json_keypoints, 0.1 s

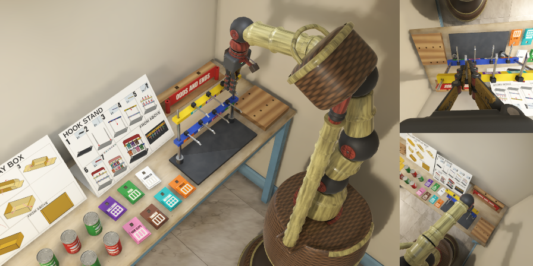R 495 89 309, 8 2 -100, -21 98 0, 5. Base. Camera -422 840 1481, 52 -35 -78, -54 -84 1
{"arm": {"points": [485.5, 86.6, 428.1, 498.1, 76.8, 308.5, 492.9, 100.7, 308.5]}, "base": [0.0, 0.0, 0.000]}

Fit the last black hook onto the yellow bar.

{"arm": {"points": [485.5, 86.7, 428.2, 500.3, 67.2, 308.7, 490.7, 110.6, 308.6]}, "base": [-0.2, 0.1, 0.000]}
